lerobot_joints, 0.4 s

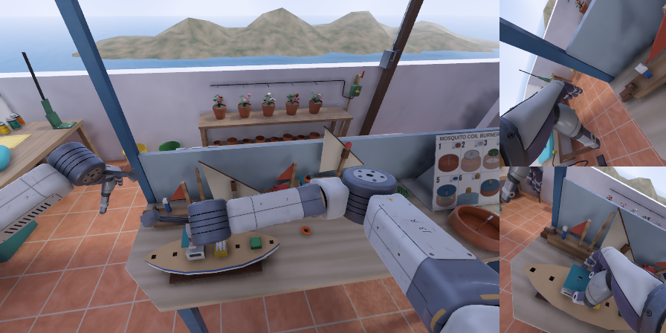R joints 76 14 -90 113 37 -85 105, 469 98 163, 0 27 -96, 100 0 0, 33, tips 15 14 124, 15 80 125, 6 44 71, -10 40 63, -20 36 59. L joints 62 54 -57 100 39 -83 33, 618 350 196, -1 32 -95, -100 -2 1, 96, tips 15 12 123, 21 -106 124, 4 -106 125, -13 -107 122, -28 -104 102. Torso joints 767. Base. Camera 135 -12 641, 78 -11 -61, -13 -99 0
{"right_j1.pos": 76.3, "right_j2.pos": 14.2, "right_j3.pos": -89.8, "right_j4.pos": 113.4, "right_j5.pos": 37.1, "right_j6.pos": -84.6, "right_j7.pos": 105.1, "right_grip.pos": 34, "right_thumb_x.pos": 14.9, "right_thumb_y.pos": 13.8, "right_thumb_z.pos": 124.0, "right_index_x.pos": 15.1, "right_index_y.pos": 79.6, "right_index_z.pos": 125.1, "right_middle_x.pos": 6.4, "right_middle_y.pos": 43.7, "right_middle_z.pos": 70.8, "right_ring_x.pos": -9.5, "right_ring_y.pos": 39.9, "right_ring_z.pos": 63.2, "right_little_x.pos": -19.5, "right_little_y.pos": 36.3, "right_little_z.pos": 58.8, "left_j1.pos": 61.9, "left_j2.pos": 53.8, "left_j3.pos": -57.2, "left_j4.pos": 100.4, "left_j5.pos": 39.4, "left_j6.pos": -83.4, "left_j7.pos": 33.2, "left_grip.pos": 100, "left_thumb_x.pos": 15.0, "left_thumb_y.pos": 12.0, "left_thumb_z.pos": 123.1, "left_index_x.pos": 21.1, "left_index_y.pos": -105.7, "left_index_z.pos": 124.2, "left_middle_x.pos": 4.0, "left_middle_y.pos": -106.2, "left_middle_z.pos": 125.3, "left_ring_x.pos": -12.6, "left_ring_y.pos": -106.9, "left_ring_z.pos": 121.5, "left_little_x.pos": -28.2, "left_little_y.pos": -104.4, "left_little_z.pos": 102.2, "t1.pos": 766.5, "forward.pos": 0.0, "left.pos": 0.0, "turn_left.pos": 0.0}

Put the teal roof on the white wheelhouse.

{"right_j1.pos": 75.7, "right_j2.pos": 13.8, "right_j3.pos": -89.8, "right_j4.pos": 112.6, "right_j5.pos": 37.5, "right_j6.pos": -84.5, "right_j7.pos": 105.3, "right_grip.pos": 19, "right_thumb_x.pos": 15.5, "right_thumb_y.pos": 27.1, "right_thumb_z.pos": 122.3, "right_index_x.pos": 16.1, "right_index_y.pos": 67.4, "right_index_z.pos": 123.6, "right_middle_x.pos": 6.4, "right_middle_y.pos": 43.7, "right_middle_z.pos": 70.7, "right_ring_x.pos": -9.6, "right_ring_y.pos": 40.0, "right_ring_z.pos": 63.0, "right_little_x.pos": -19.0, "right_little_y.pos": 36.5, "right_little_z.pos": 58.7, "left_j1.pos": 61.9, "left_j2.pos": 53.8, "left_j3.pos": -57.2, "left_j4.pos": 100.4, "left_j5.pos": 39.4, "left_j6.pos": -83.4, "left_j7.pos": 33.2, "left_grip.pos": 100, "left_thumb_x.pos": 15.0, "left_thumb_y.pos": 11.9, "left_thumb_z.pos": 123.1, "left_index_x.pos": 21.1, "left_index_y.pos": -105.6, "left_index_z.pos": 124.2, "left_middle_x.pos": 4.0, "left_middle_y.pos": -106.2, "left_middle_z.pos": 125.3, "left_ring_x.pos": -12.6, "left_ring_y.pos": -106.9, "left_ring_z.pos": 121.5, "left_little_x.pos": -28.2, "left_little_y.pos": -104.4, "left_little_z.pos": 102.2, "t1.pos": 766.5, "forward.pos": 0.0, "left.pos": 0.0, "turn_left.pos": 0.0}
